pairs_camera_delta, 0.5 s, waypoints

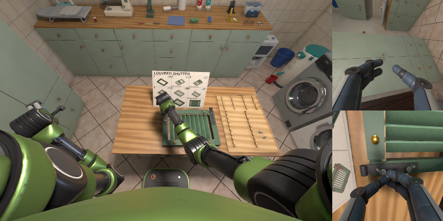R -23 17 975, 0 62 79, 10 78 -61, 0, tips 0 -5 144, 12 6 146, -12 3 145. L -582 -12 591, -71 -44 55, 16 66 74, 20, tips 0 19 146, 12 -18 147, -12 -18 147. Base. Camera 931, 0 -49 -87

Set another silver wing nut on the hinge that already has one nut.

R: position x=+0 y=+5 z=+9 grip=+1 thumb thumb_x=+0 thumb_y=+5 thumb_z=-3 index index_x=+0 index_y=-5 index_z=-2 middle middle_x=+0 middle_y=-3 middle_z=-2 | L: position x=+0 y=+0 z=+0 rotation rx=+0.0 ry=-0.1 rz=+0.0 grip=-1 thumb thumb_x=+0 thumb_y=+0 thumb_z=+0 index index_x=+0 index_y=+0 index_z=+0 middle middle_x=+0 middle_y=+0 middle_z=+0 | base forward=+0 left=+0 turn_left=+0.0
